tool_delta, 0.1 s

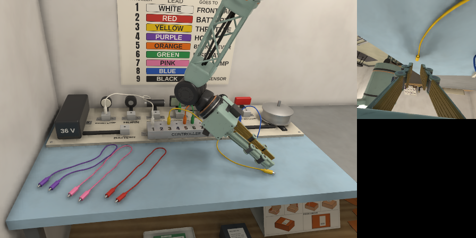R 320 507 677, 77 57 -27, 33 0 94, 27. Base. Camera 1414, 3 49 87, 100 -6 0

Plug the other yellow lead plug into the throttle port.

R518500514500500500500 B500500500
